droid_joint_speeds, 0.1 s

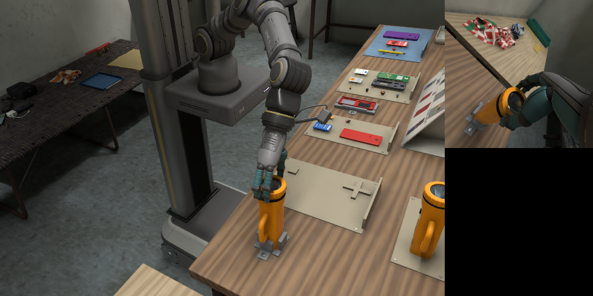R joints 16 49 -35 65 -3 48 53, 491 -403 958, -1 1 -100, 5 -100 -1, 60, tips 13 3 104, 20 76 105, 5 75 105. Torso joints 536. Camera 766 -883 1460, -51 63 -59, 81 58 -8

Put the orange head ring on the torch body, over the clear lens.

[1.64, -0.32, 1.86, 0.20, 0.67, -0.49, -3.11, 0.21, 0.000, 0.000, 0.000, 0.000, 0.000, 0.000, 0.000, 0.000, 0.000, 0.000]
